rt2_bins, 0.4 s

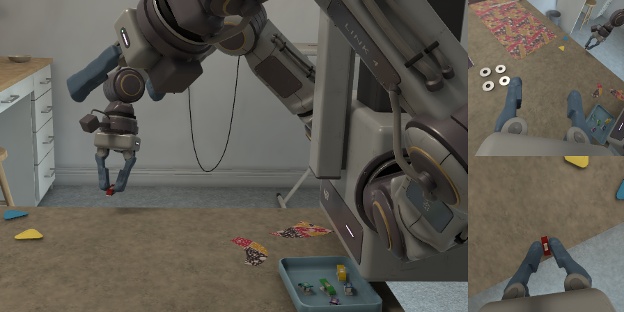R 445 -211 56, 9 34 -94, 97 -26 0, 9. L 375 275 311, 53 -57 -62, -77 -63 -8, 72. Base. Camera 308 875 405, -7 -96 -26, -100 7 3

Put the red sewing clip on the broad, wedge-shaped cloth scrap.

0 128 128 128 128 128 128 231 128 128 128 128 128 128 0 81 157 117
